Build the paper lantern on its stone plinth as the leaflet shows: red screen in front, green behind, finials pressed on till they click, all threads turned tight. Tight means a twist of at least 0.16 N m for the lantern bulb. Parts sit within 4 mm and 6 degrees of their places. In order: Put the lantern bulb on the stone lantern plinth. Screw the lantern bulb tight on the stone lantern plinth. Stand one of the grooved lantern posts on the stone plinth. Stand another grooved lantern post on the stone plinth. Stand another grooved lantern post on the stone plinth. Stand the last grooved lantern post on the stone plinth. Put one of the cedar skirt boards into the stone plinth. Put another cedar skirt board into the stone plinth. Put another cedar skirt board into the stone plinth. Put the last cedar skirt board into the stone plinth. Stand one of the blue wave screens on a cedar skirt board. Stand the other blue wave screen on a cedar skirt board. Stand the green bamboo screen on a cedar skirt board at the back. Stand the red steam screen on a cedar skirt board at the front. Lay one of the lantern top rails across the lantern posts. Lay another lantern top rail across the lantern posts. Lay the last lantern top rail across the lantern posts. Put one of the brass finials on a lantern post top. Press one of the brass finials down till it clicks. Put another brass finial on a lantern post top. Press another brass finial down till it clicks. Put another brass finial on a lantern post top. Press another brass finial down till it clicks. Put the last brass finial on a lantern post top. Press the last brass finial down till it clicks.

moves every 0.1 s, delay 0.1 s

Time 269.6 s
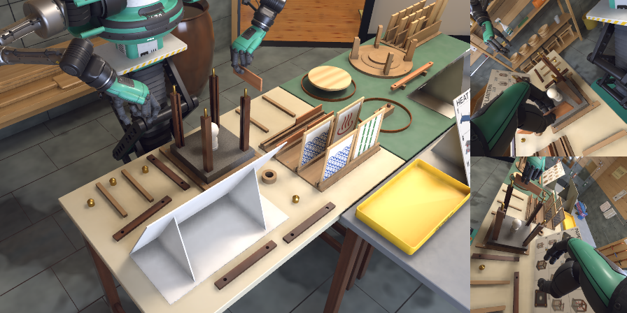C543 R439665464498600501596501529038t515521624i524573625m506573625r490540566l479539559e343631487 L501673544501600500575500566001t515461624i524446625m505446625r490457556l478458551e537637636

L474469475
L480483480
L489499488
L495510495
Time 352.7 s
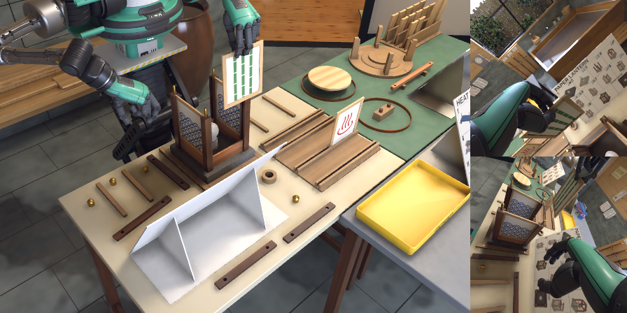C543 R439665464498600501596501529038t515521624i524573625m506573625r490540566l479539559e343631488 L498634497501600494450505587000t517457622i522441623m505444621r490459566l478461560e528601596

L477500508
L490507504
L498507501
hold
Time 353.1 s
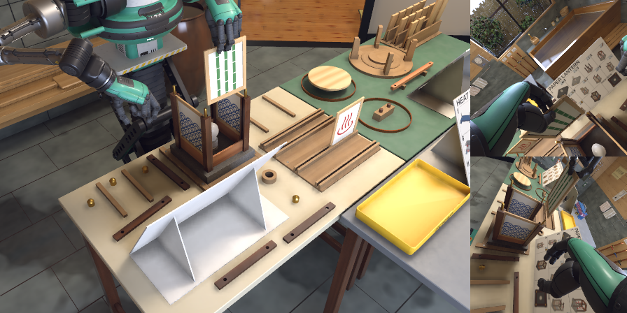C543 R439665464498600501596501529038t515521624i524573625m506573625r490540566l479539559e343631488 L489635500500600495450505587000t517457622i522441623m505444621r490459566l478461560e526598595

hold
hold
L500502500502499501500
L500505500504498502500
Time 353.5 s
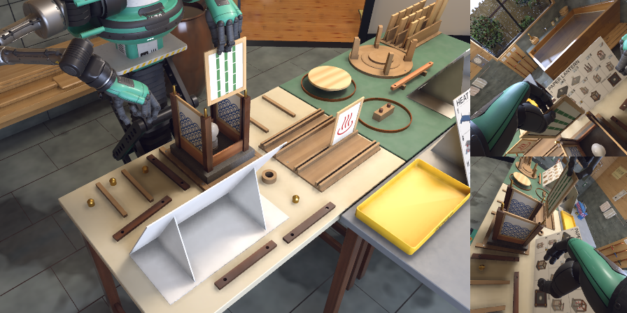C543 R439665464499600501596501529038t515521624i524573625m506573625r490540566l479539559e343631488 L489635500500600495450504587000t517457622i522441623m505444621r490459566l478461560e526598595

L500509500
L500512500
L500514501
L501513501
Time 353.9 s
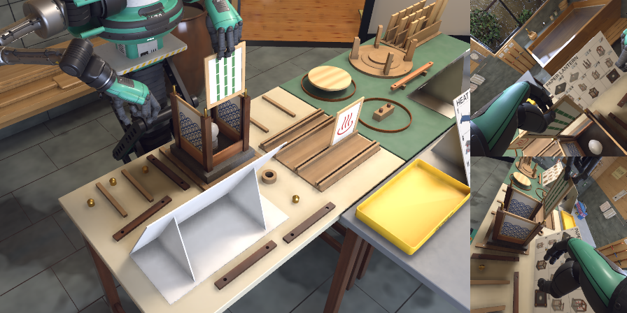C543 R439665464498600501596501529038t515521624i524573625m506573625r490540566l479539559e343631488 L489639500498600498449501586000t517457622i522441623m505444621r490459566l478461560e525600593

hold
L500502500
hold
hold
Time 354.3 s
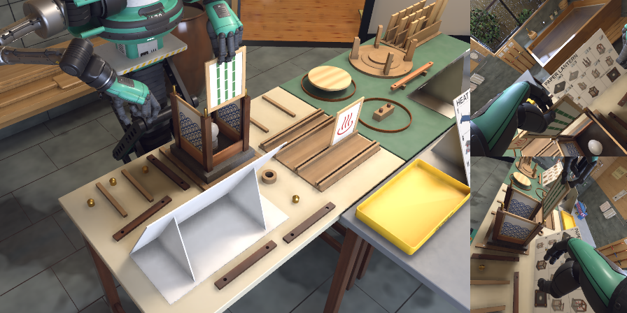C543 R439665464498600501596501529038t515521624i524573625m506573625r490540566l479539559e343631488 L489642500498600498449501586000t517457622i522441623m505444621r490459566l478461560e526601593

L499500500
L499501499501500501500
L500504499
L500506500
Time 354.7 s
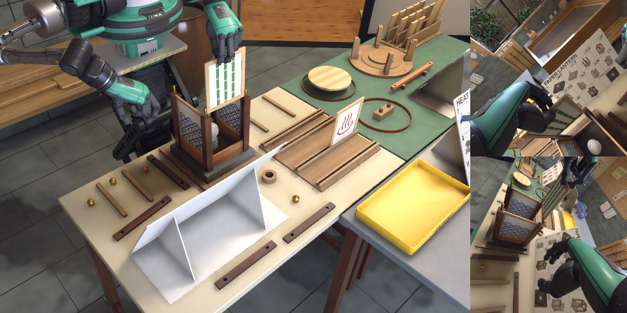C543 R439665464498600501596501529038t515521624i524573625m506573625r490540566l479539559e343631488 L489643500498600499449500586000t517457622i522441623m505444621r490459566l478461560e526601593

L500507501
L500508501
L500508500
L500507500
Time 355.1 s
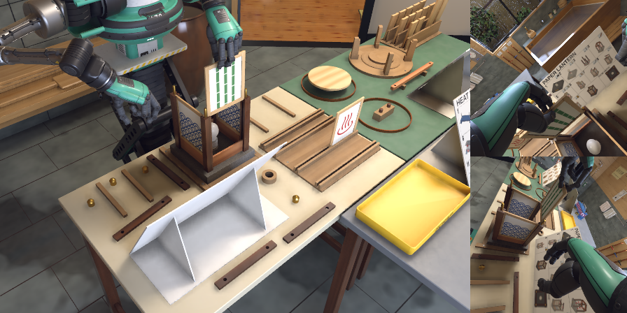C543 R439665464498600501596501529038t515521624i524573625m506573625r490540566l479539559e343631488 L489646500498600499449500586000t517457622i522441623m505444621r490459566l478461560e527603593

L500504500
hold
hold
hold
L500509500e500500500
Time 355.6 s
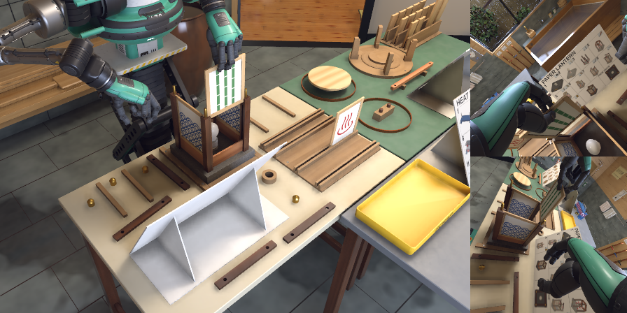C543 R439665464498600501596501529038t515521624i524573625m506573625r490540566l479539559e343631488 L489648500498600499449499586000t517457622i522441623m505444621r490459566l478461560e527604592

L500520500e501505498
L500531500e503510498
L500539501e504515497
L500543501e504516497
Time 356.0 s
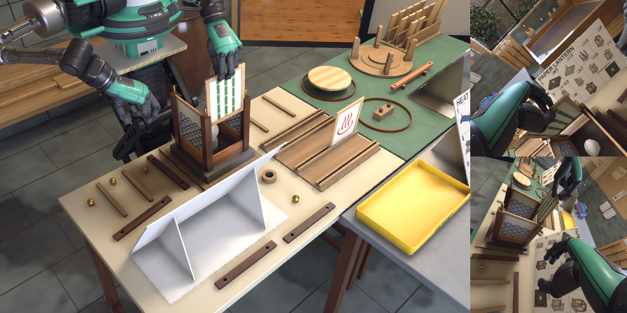C543 R439665464499600501596501529038t515521624i524573625m506573625r490540566l479539559e343630488 L489657500498600499449499586000t517457622i522441623m505444621r490459566l478461560e527605592

L500543501
L500542500
L499540500
L500534500
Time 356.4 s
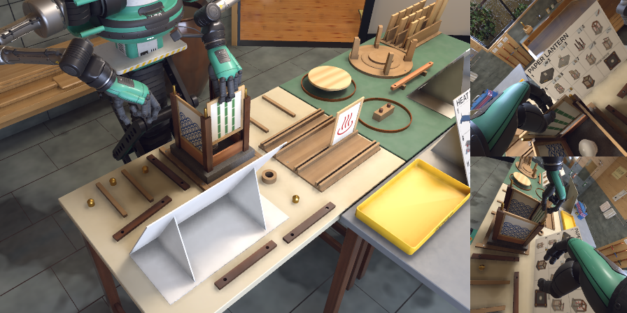C543 R439665464498600501596501529038t515521624i524573625m506573625r490540566l479539559e343630488 L489675500498600499449499586000t517457622i522441623m505444621r490459566l478461560e529613590

L500526501e500509497
L500514501
hold
hold
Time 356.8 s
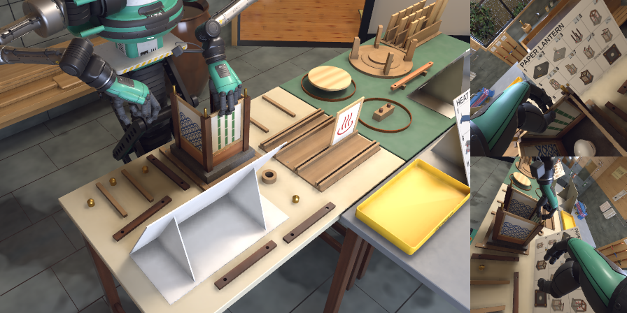C543 R439665464499600501596501529038t515521624i524573625m506573625r490540566l479539559e343630488 L489684500498600499449500586000t517457622i522441623m505444621r490459566l478461560e529618589

hold
Lt500490496i499505498m500505497
Lt500497499i500502499m500502499
Lt500501500i500499500m500499500
L500498500t500501500i500499500m500499500
L500491500t500502500i500498500m500498500
L501483500t500502500i500498500m500498500
